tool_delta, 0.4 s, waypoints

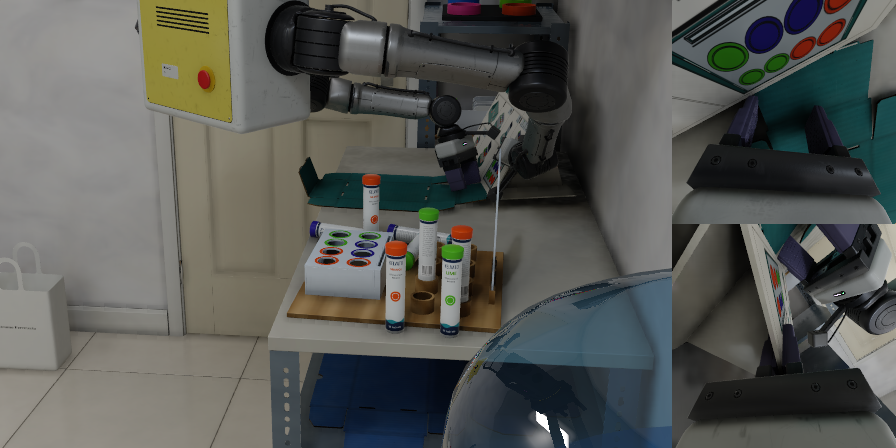R 386 567 2026, -13 25 96, -89 -46 0, 3. L 301 647 2096, 29 93 -23, -59 -2 -80, 60. Base. Camera 1528, 0 34 94, 100 0 0

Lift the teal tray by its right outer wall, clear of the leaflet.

R500501500499500500497 L500500500500500500501 B500500500
